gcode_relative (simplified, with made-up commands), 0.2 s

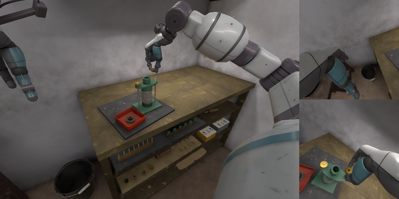R 616 -596 236, 0 1 -100, 96 -27 0, 11, tips 22 36 153, 23 81 154, 9 56 79. L 721 -110 283, 0 0 -100, -100 0 0, 119, tips 22 14 152, 30 -130 154, 6 -130 154. Camera 233 -71 449, 52 -67 -53, -79 -61 0

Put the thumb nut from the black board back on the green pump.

T1 G91 G1 X-5.3 Y-6.8 Z-15.1 A0.0 B0.0 C0.0 S0.0
